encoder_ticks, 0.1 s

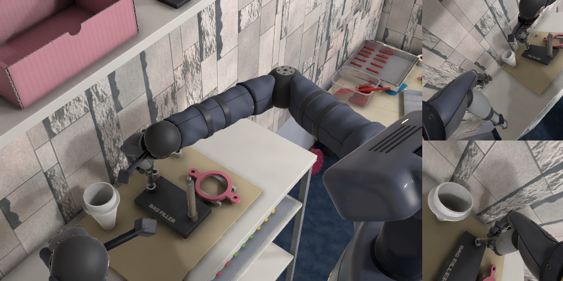R joints 80 42 -80 102 44 -94 72, 598 -229 119, -4 -17 -99, 94 -33 2, 6, tips 15 34 124, 21 51 125, 3 59 126, -13 50 121, -27 52 109. L joints 96 47 -73 113 83 -77 33, 507 111 271, 0 0 -100, -82 58 0, 96, tips 15 12 123, 21 -106 124, 4 -106 125, -13 -107 122, -28 -104 102. Torso joints 690. Camera 139 416 1032, 27 -63 -73, -93 -37 -3
2956,2523,1138,3206,2547,977,2867,6,15,34,124,21,51,125,3,59,126,-13,50,121,-27,52,109,3145,2577,1222,3336,2991,1171,2425,96,15,12,123,21,-106,124,4,-106,125,-13,-107,122,-28,-104,102,690

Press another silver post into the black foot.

2949,2523,1136,3205,2540,983,2870,0,13,43,122,21,51,125,4,49,121,-13,50,121,-27,52,109,3145,2578,1222,3336,2991,1171,2425,96,15,12,123,21,-106,124,4,-106,125,-13,-107,122,-28,-104,102,690
